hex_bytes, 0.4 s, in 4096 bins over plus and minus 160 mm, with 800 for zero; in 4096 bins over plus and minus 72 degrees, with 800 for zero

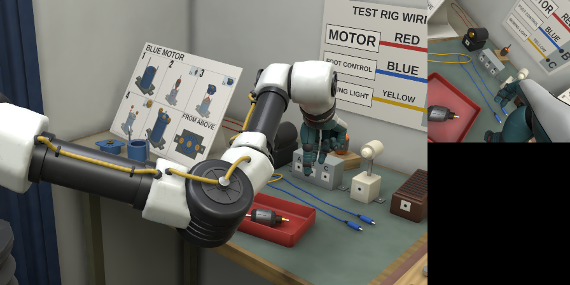R 210 449 1009, 0 100 0, 44 0 90, 53, tips 15 13 124, 24 81 126, 7 81 125, -10 40 66, -22 39 59. Base. Camera 1477, 1 38 93, 100 -2 0

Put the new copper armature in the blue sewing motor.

34C8C47DC7F57FAAC770B800800800800800800800800800800800800800800800800800800
